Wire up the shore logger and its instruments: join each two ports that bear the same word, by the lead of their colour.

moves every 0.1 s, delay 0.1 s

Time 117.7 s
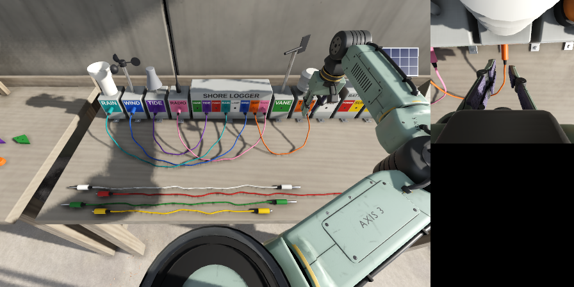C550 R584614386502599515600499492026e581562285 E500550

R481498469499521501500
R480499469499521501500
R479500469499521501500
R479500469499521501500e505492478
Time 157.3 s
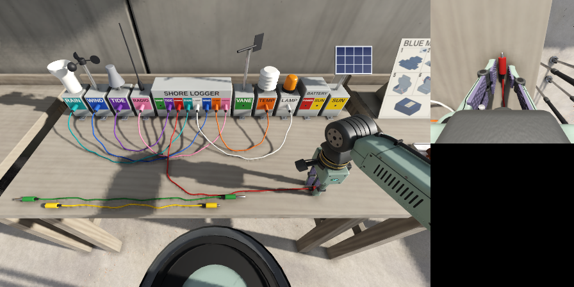C550 R576635321511599500498500400023e587561232 E500550

hold
hold
R500502499500500500500
hold
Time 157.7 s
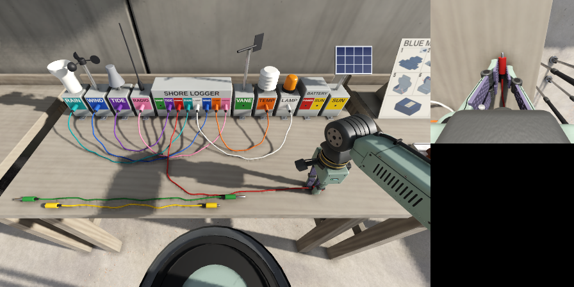C550 R576635321511599500498500400014e587561233 E500550

hold
hold
hold
hold
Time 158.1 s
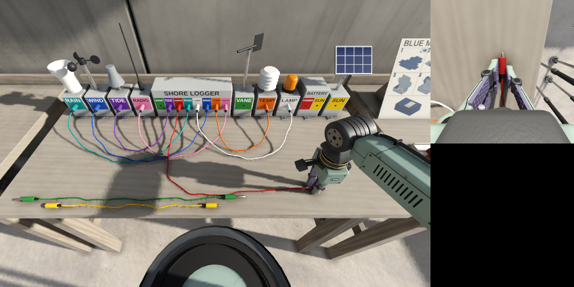C550 R576635321511599500498501400014e587561232 E500550

R500491499499499500500
R500479500499496500500
R501469503500490500500
R502468506500485500500
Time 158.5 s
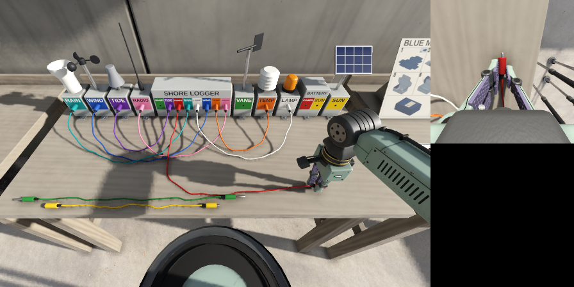C550 R576628321511599500505500400014e587558232 E500550

R503470513500481500500e499488506
R504474520500480500500e500489514
R506481526500480500500
R507489531500480500500
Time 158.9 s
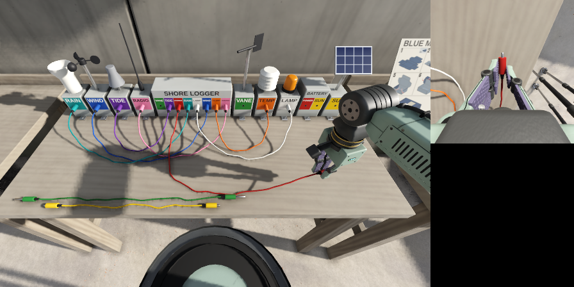C550 R578617328510599503531500405013e587555237 E500550

R508494533500479500500
R508498534500479499500
R508500534501480499500e502504528
R508500534501480500500e501503528
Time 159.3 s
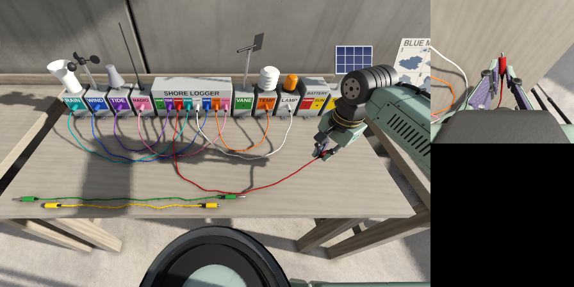C550 R581616342509599506557500418014e588557249 E500550

R509500534501479500500
R508500533500480500500
R508500534500480499500
R508499535501479499500
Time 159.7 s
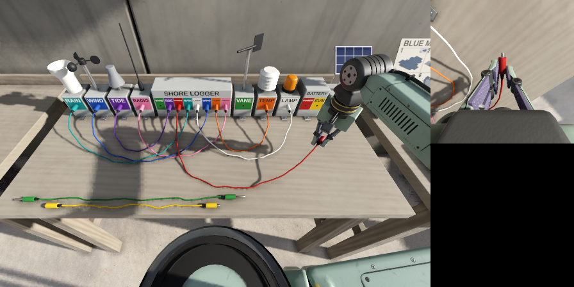C550 R584616356506600508578500438014e588560261 E500550

R508500534501479499500e496504528
R508500534501479500500e494502531
R508500534500480500500
R507501534501480499500
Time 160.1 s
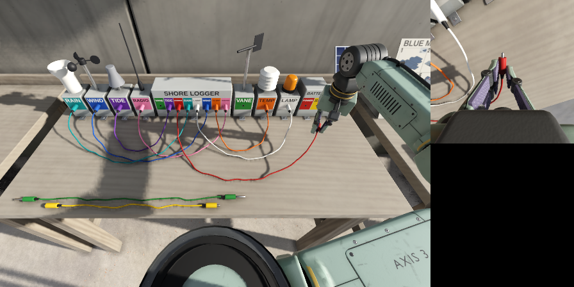C550 R588615370503600509593500463014e585561274 E500550

R506503533501480499500
R506505533501480499500
R505508534500480500500
R503510533500483500500e485506533
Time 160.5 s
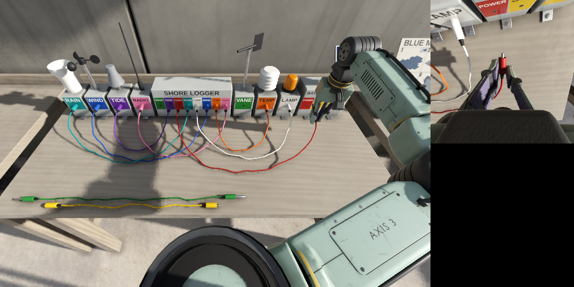C550 R590617383501599510600500491014e581565287 E500550

R502512528501489499500e487506528
R501510521501495499500e489504520
R500507512
hold
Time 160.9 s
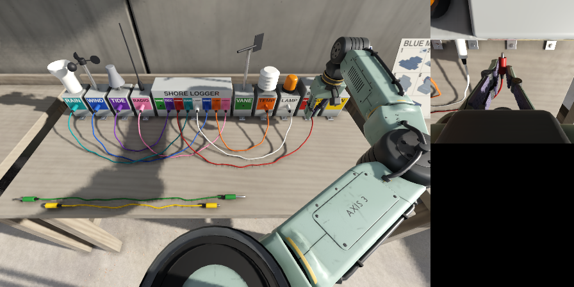C550 R590621392500599510600500501014e576567297 E500550

hold
R501500499
hold
R500501503
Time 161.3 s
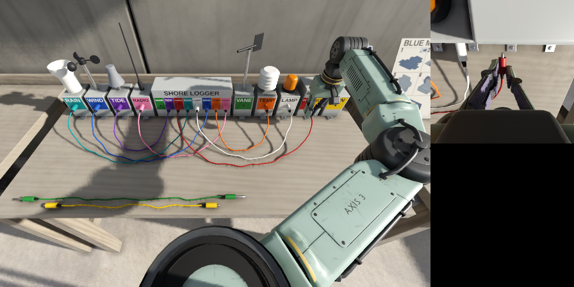C550 R590622393500599511600500501014e576567297 E500550

R500500505500501500500
R500500508
R500500508
R500500508
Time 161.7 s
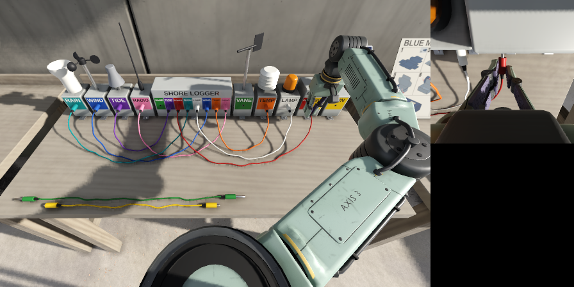C550 R590622395500599511600500500014e574567300 E500550

R500500508
R500500508
R501500508501500499500
R501501508502500499500
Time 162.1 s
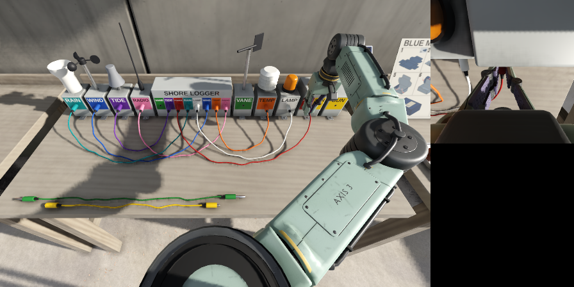C550 R590622398500600510600500501014e571568304 E500550

R501501509504500499500
R501501510
R501501510504501500500
hold
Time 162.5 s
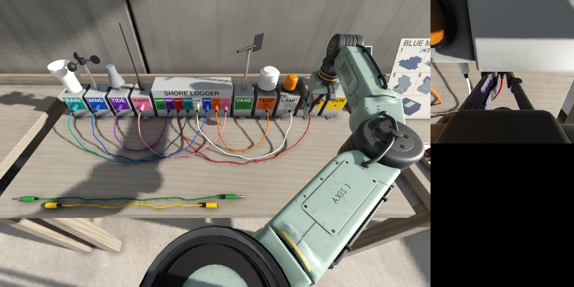C550 R590622399500599512600500501014e571568304 E500550

hold
R501500503501501499500
R501500500499501499512
hold
R501500500500500500500
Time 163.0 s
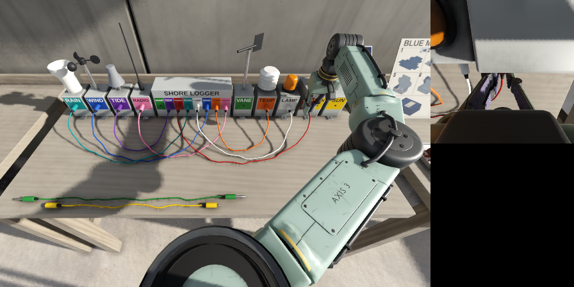C550 R590622399500599510600500501015e571568304 E500550

hold
hold
hold
R500499499
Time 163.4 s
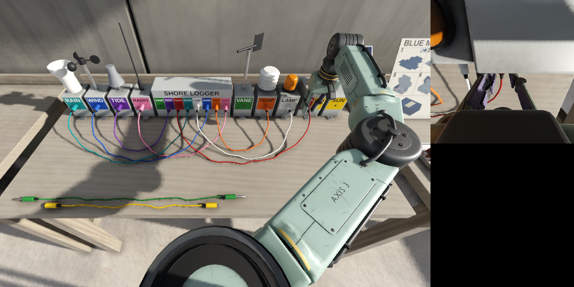C550 R590622399500599511600500501026e571568304 E500550

R499492494
R498483489500501500500
R492478481500505500500e513484477
R483479474500510500518
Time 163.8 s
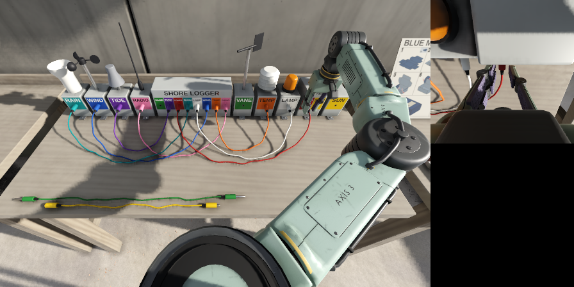C550 R590617396500599511600500500026e574565299 E500550

R477485469500515500500
R473492469500519501500
R470498470500521501500
R469500471500521501500
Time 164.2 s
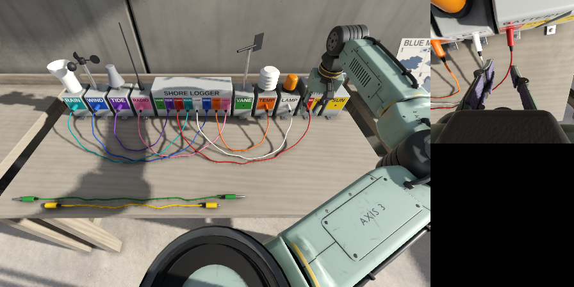C550 R580612384503599511597499478041e581560285 E500550

R469501471500521501500e508491476
R469501471499521501500
R469501471499521501500
R469501471499521501500
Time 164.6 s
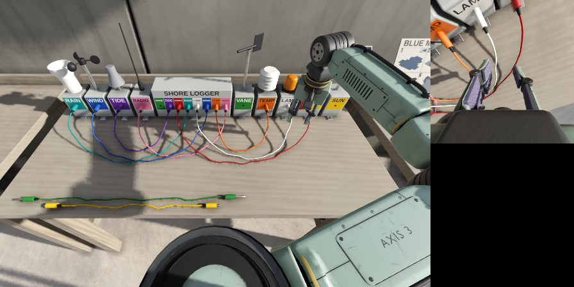C550 R568613372506599510587500450044e584558276 E500550

R470501471500521501500e502491485
R469500471500521500500e501489486
R469500471500521500500e500489489
R469500472500520501500e500490490
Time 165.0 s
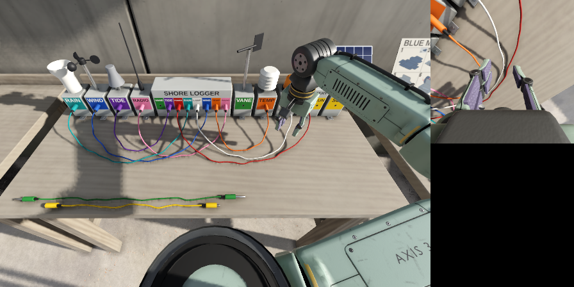C550 R556613360510599509569500427044e584553270 E500550

R470501472500520501500e499490492
R469501471499521501500e498490495
R469501471499521500500e498489496
R470501471499521500500e497488497
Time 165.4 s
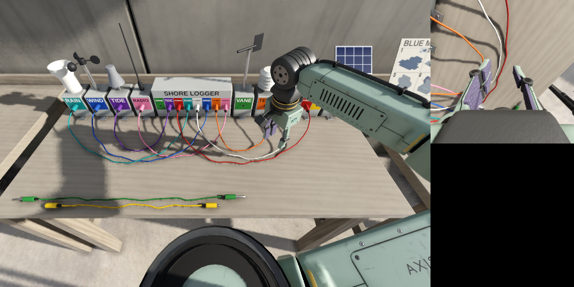C550 R543613348511599506545500411044e584549267 E500550

R470501471500520500500e497489497
R471500472500520501500e499498500
R474500476500517501500e502508503
R479501482499514501500e502508505
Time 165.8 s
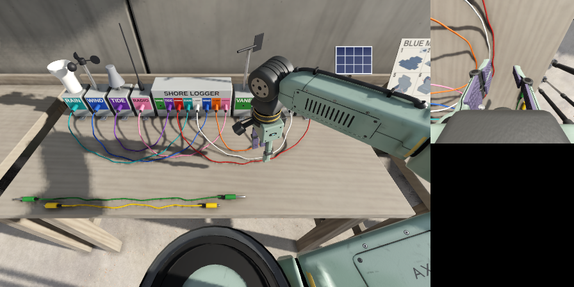C550 R532613336513599503518501402044e584548267 E500550

R489501490
R496500496500503500500
hold
hold
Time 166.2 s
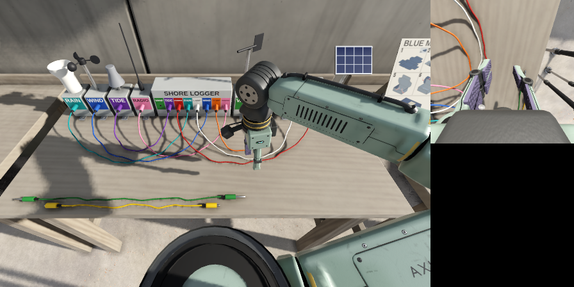C550 R527613333513599502509501400044e583548268 E500550

hold
hold
B498503500
B491510500
B481520499
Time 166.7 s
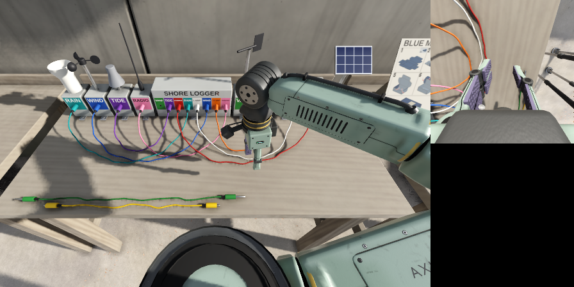C550 R527613333512599502509500400044e582548267 E500550

R498499499500500500500 B471528499
R499499499 B466534499
B466534499
B471530499
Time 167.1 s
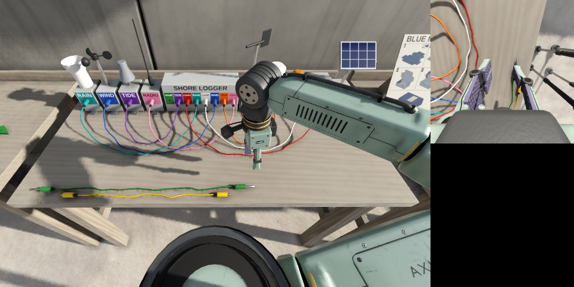C550 R527613333512599501509500400044e582548266 E500550

B478522499
B488512500
hold
hold
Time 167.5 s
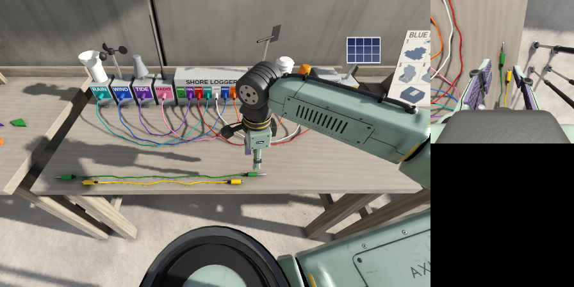C550 R528613333513599502509501400044e584548268 E500550

hold
hold
hold
hold
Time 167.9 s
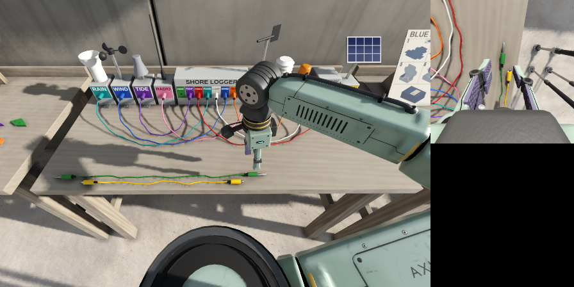C550 R527613333512599502509500400044e584548268 E500550

R500506500500501500479
R499513500500502500500
R499521500500503500500
R499525500500504500500
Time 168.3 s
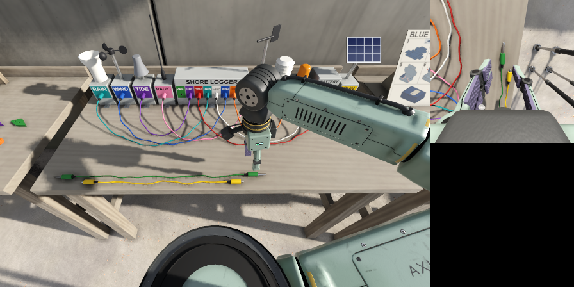C550 R527617333512599501507500400036e584550269 E500550

R499529500500505500500
R499529500500505500500
R499526500500504500500e501509506
R500521500500503500500
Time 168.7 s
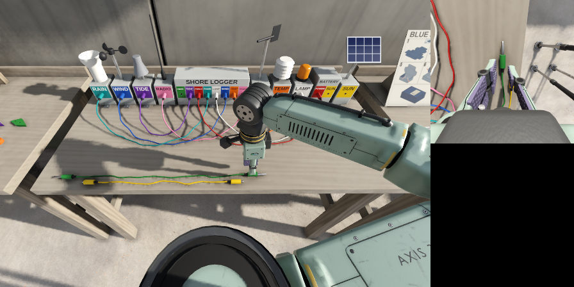C550 R527628333513599500501500400023e585555272 E500550

R500515500
R500511500
R500506500
R500504500
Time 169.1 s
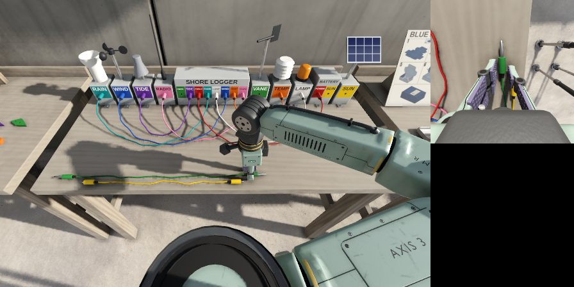C550 R527634333513599500499500400023e585557273 E500550

hold
hold
R500501500500500500477
hold
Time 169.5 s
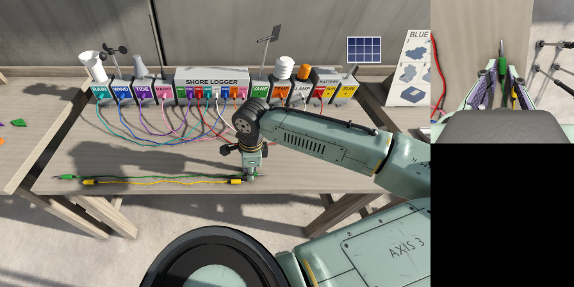C550 R527635333512599500499500400022e585558273 E500550

R500502500
hold
hold
hold
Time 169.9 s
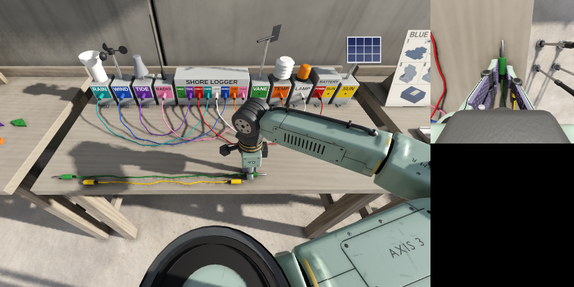C550 R527635333512599500499501400014e585558273 E500550

hold
hold
hold
hold
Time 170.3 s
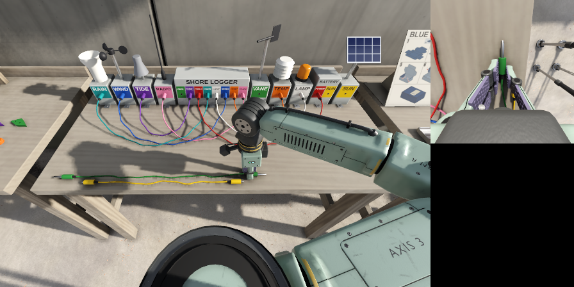C550 R527635333512599500499500400013e585558273 E500550

R500490499499498500500
R500479500499496500500
R501469503500491500500
R502468507500485500500e498487495
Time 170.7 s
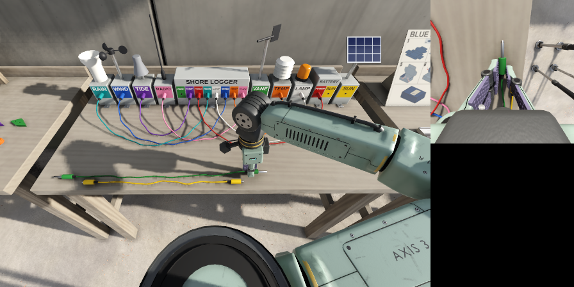C550 R527628333512599501505500400013e585555271 E500550

R504469514500481500500e498489498
R507473521500480500500e497492503
R509482528500480500500e497498509
R510489532500479500500e497503513
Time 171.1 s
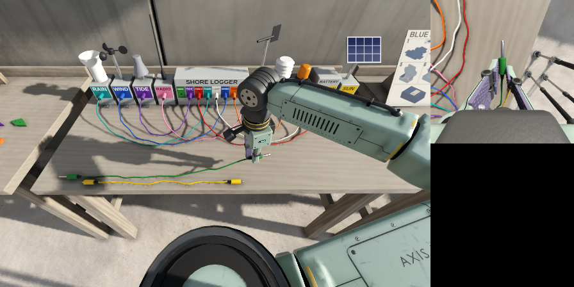C550 R529617341511599504532500405013e584552272 E500550

R510495535500479500500e497506516
R511499535500480500500
R511500535501480500500
R511500535501480499500
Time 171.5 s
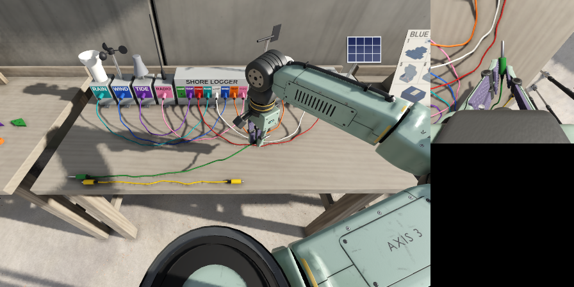C550 R534616355509599506558500418013e582555279 E500550

R511500535501479499500
R510500534501479500500e494505517
R511500535501479500500
R511499535501480500500
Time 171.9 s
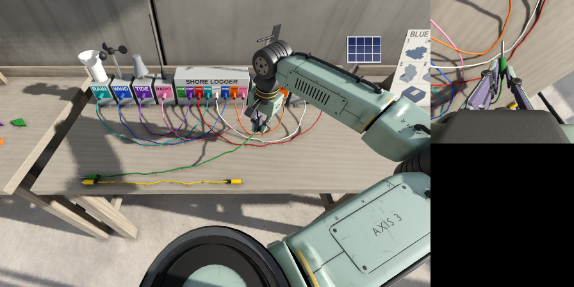C550 R538615370507599509579500439013e580558286 E500550

R510500535501480500500
R510500535501479500500
R511500534501479499500e490504520
R510501534501480499500e488503522
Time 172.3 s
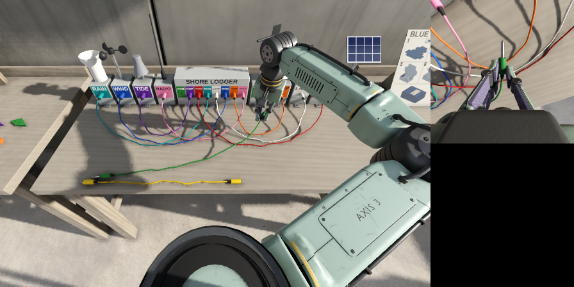C550 R542615384504599511593500464013e576561294 E500550

R509503535501480499500e487505522
R508506535501480500500e486508523
R507508536501480500500
R504510534501483500500
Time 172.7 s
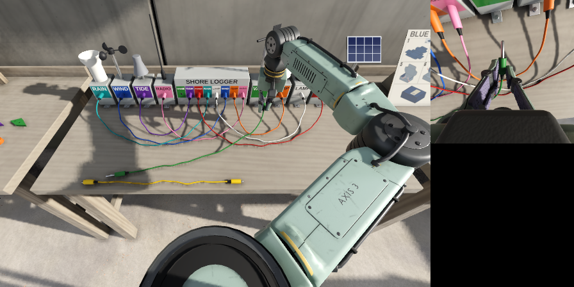C550 R545617398500599512600501491013e570564304 E500550

R502512528501489499500
R501511521
R500506512
R499502504500500500500
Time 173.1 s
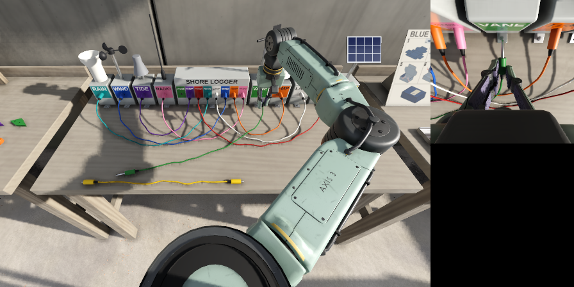C550 R546622407500599512600500501013e564567311 E500550

hold
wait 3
R501500500
hold
hold
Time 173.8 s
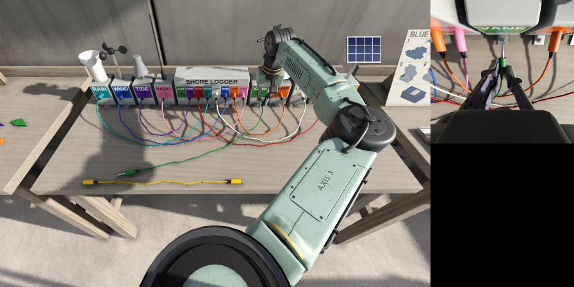C550 R546622407500599512600500501013e564567312 E500550

hold
R500499503
R499499506
R499500509
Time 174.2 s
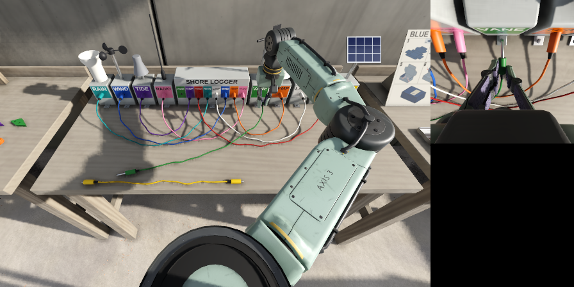C550 R546621409500599512600500501013e563567313 E500550

R500501509
R500500509501500500500
R500499509
R500499509
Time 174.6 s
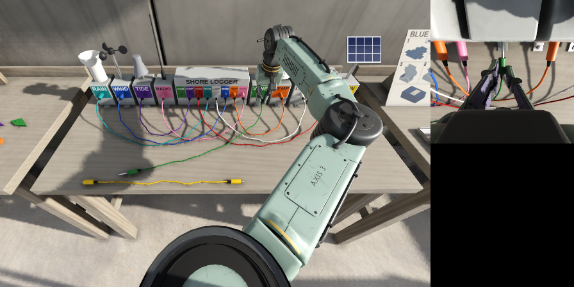C550 R546622412500599513600500501013e560568315 E500550

R500499510e491496508
R500500510
R500500510
R500500510
